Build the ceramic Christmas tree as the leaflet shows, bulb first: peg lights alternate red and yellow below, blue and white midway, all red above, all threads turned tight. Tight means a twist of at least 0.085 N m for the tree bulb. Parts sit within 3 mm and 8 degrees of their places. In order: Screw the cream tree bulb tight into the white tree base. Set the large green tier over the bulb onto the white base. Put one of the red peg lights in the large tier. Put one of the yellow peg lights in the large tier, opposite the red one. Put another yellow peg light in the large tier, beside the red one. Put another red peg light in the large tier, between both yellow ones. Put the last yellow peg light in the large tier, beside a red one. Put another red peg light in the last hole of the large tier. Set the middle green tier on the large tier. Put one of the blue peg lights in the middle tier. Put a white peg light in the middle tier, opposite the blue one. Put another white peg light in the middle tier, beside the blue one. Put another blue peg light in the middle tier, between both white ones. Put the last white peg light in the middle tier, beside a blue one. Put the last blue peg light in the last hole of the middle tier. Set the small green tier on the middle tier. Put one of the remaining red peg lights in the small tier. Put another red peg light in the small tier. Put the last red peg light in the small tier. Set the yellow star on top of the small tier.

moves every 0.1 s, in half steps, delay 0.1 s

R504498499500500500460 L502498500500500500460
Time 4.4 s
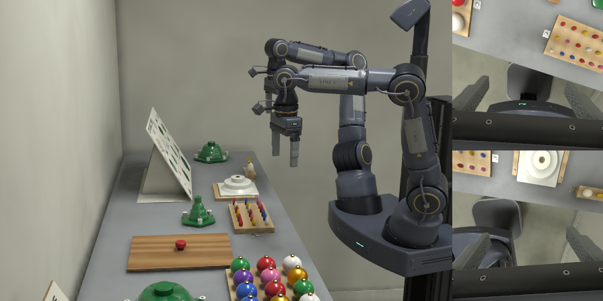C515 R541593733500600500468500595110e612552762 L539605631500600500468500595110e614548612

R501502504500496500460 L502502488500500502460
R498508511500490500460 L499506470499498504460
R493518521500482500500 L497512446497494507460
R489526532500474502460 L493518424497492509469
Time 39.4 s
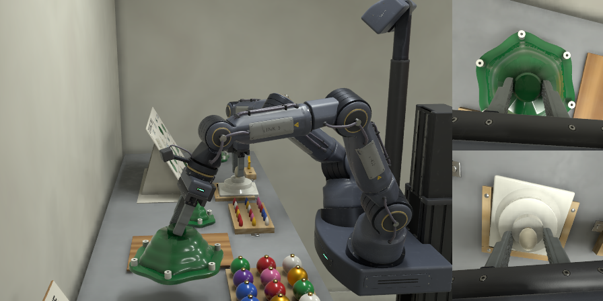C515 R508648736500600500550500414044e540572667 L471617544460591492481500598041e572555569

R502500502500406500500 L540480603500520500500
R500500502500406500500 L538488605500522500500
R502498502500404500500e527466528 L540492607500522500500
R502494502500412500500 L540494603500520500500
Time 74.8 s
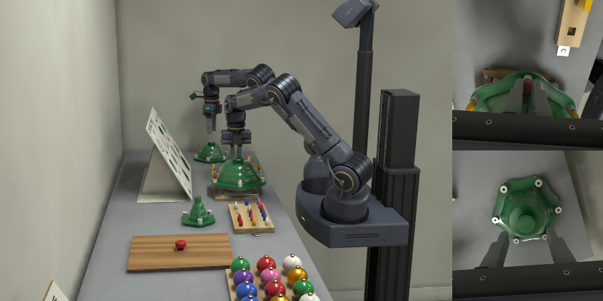C515 R482635852500600500526500597054e532567791 L507645760500600500600500509012e544565695

L504502497
L504504497500500500512
L502504498
hold
hold
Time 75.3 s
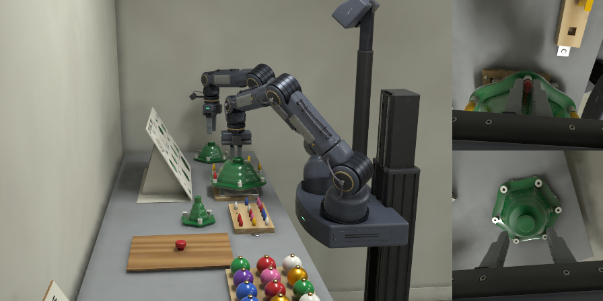C515 R482635852500600500526500597054e532567791 L507646760500600500600500509024e544565695

L502494498
L504478499
L504460497
L503436483
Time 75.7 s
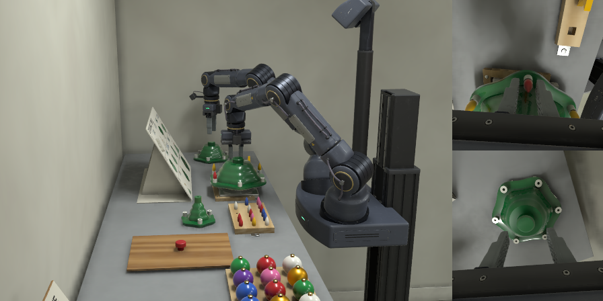C515 R482635852500600500526500597054e532567791 L507643760500600500600500509024e545564694

L506422463
L509438434
L511464411
L513484396
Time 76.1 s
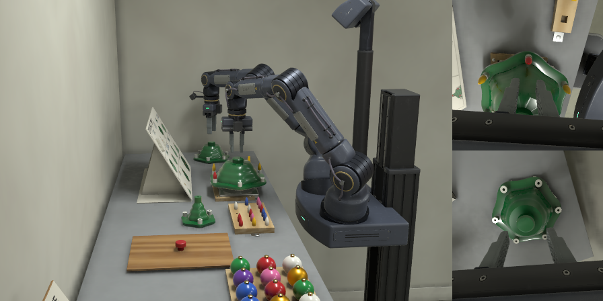C515 R482635852500600500526500597054e532567791 L508630750500600500600500509024e551557682

L513496396
L513504394500500500500
L514508392
L515510394
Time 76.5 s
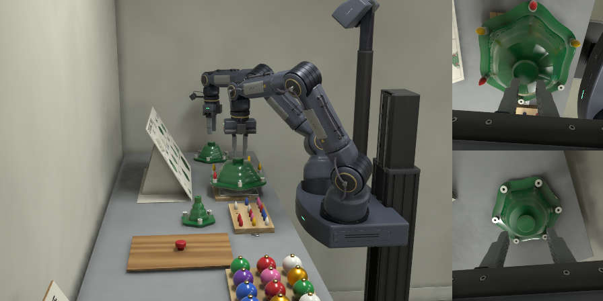C515 R482635852500600500526500597054e532568792 L511630724500600500600500509024e560552665

L513510394
L512510392
L513510396
L513510396
